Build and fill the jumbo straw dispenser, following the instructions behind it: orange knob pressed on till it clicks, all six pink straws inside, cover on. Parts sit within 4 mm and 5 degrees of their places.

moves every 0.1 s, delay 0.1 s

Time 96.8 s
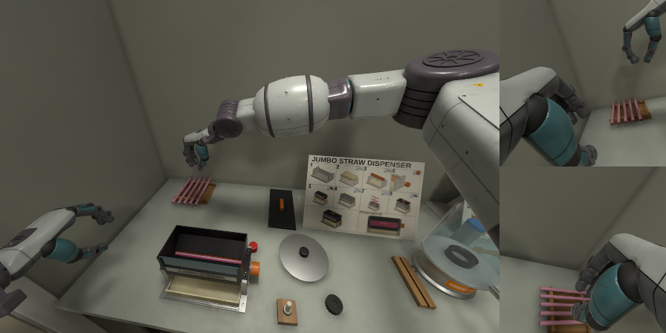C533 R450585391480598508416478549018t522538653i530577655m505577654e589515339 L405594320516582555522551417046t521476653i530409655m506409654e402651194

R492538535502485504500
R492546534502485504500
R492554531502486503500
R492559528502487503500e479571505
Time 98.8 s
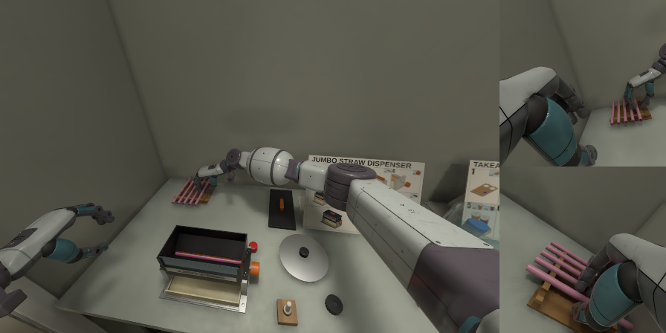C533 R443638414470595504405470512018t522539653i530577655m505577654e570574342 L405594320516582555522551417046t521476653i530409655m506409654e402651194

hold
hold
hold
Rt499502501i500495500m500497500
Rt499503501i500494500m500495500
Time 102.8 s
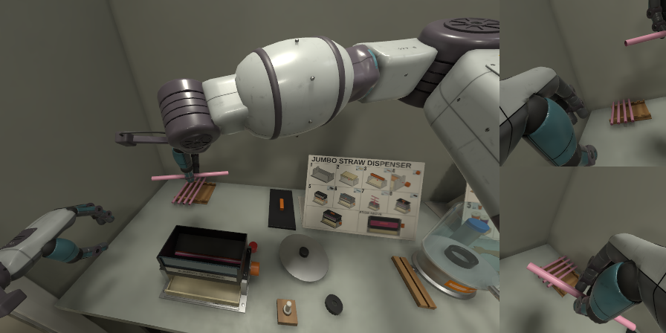C533 R461571343490599512484487598008t521547653i530575654m505575654e579500337 L405594320516582555522551417046t521476653i530409655m506409654e402651195

R515548457502519493500e442495506
R514552465504514493500e444507508
R511550471505511495500e445509506
R509540480504508496500e451498499
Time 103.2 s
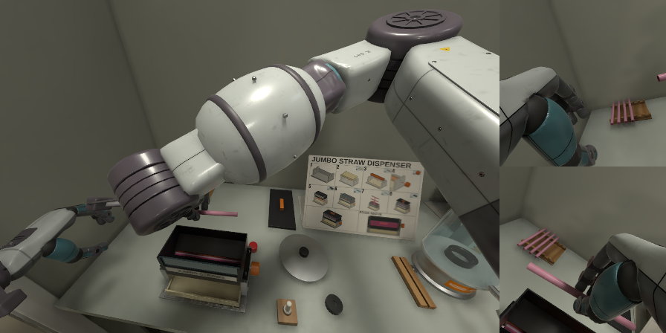C533 R466587328498598517506483598008t521547653i530575654m505575654e563500339 L405594320516582555522551417046t521476653i530409655m506409654e402651195

R506527486503505497500e465496498
R503514492e480499498
R501506497500501498500e491502500
hold
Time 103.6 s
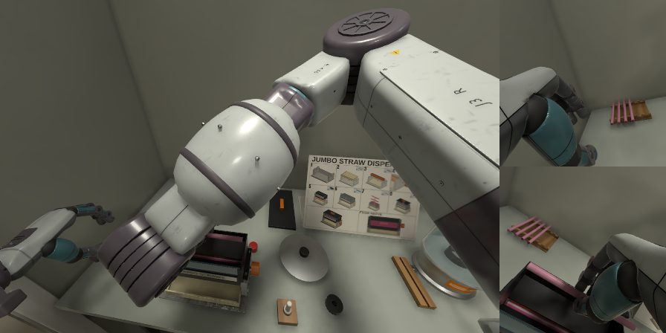C533 R469599322503597523513477597008t521547653i530575654m505575654e548500339 L405594320516582555522551417046t521476653i530409655m506409654e402651195

hold
R499512499499500499500
R498523498
R499528499e488517505
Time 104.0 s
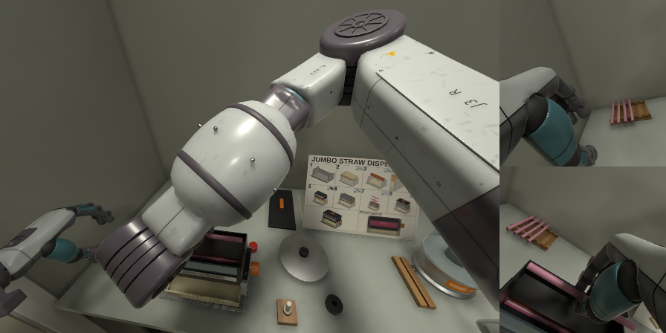C533 R469601322504597522513478597008t521547653i530575654m505575654e547501339 L405594320516582555522551417046t521476653i530409655m506409654e402651195

R500524500
R500517500
R500512499
hold
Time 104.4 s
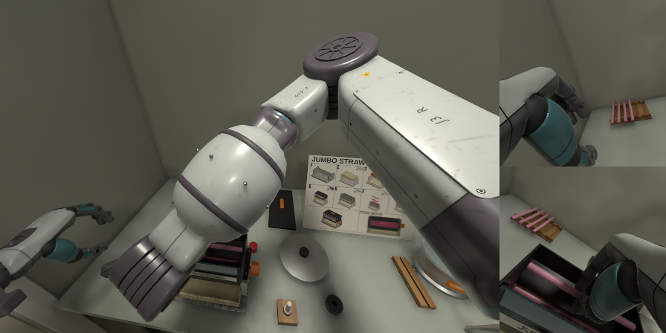C533 R469612322504598522513478597008t521547653i530575654m505575654e542509341 L405594320516582555522551417046t521476653i530409655m506409654e402651194

R500502500
hold
hold
Rt501507498i500495499m500498500
Rt500502500i500498500m500499500
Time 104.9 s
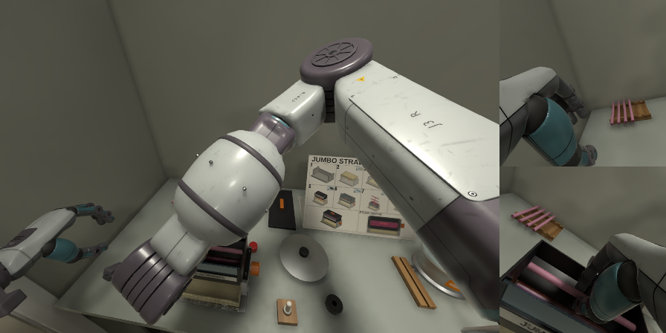C533 R469613322504598522513478597007t521547653i530575654m505575654e542509341 L405594320516582555522551417046t521476653i530409655m506409654e402651195

Rt500499500i500501500m500501500
R500498501
R500488501i500501500m500502500
R500476501t500499500i500501500m500502500e509481495
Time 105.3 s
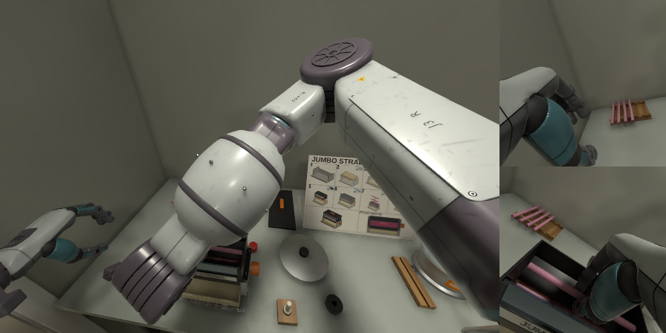C533 R469612322504598522513478597010t521545654i530576655m505575654e542509341 L405594320516582555522551417046t521476653i530409655m506409654e402651195

R499468503500498500500t500497500i500503500m500503500e514475493
R497465507500495500500m500503500e520474492
R493460518499490500500t500496500m500502500e534473491
R490456529499486501500t500496500m501500500e547473490
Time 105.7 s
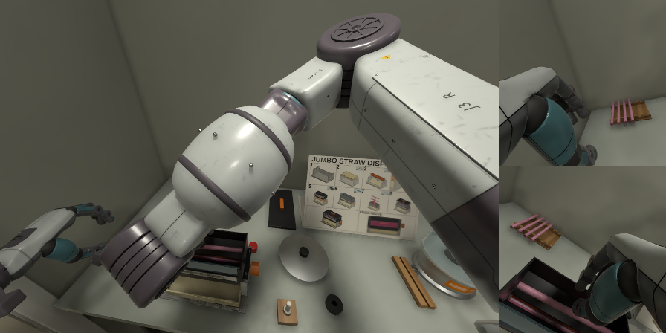C533 R468598324503597522508478597016t521543653i530579655m505579654e552497338 L405594320517582555522551417046t521476653i530409655m506409654e402651195

R488454537499482501500i500499500m500498500e555477489
R487456542498479502500i500498500m500498500e559486489
R484463549497475502500e560498491
R483473555497473502500e555509495
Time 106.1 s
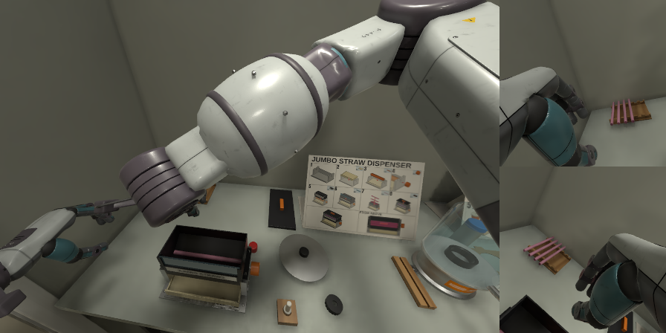C533 R463582337498598520486480597019t521539653i530578655m506578654e569491334 L405594320517582555522551417046t521476653i530409655m506409654e402651194

R482485560496471503500e546520499
R481495563496471504500e535526503
R482503563496471505500e523527505
R483507560496472505500e509521506
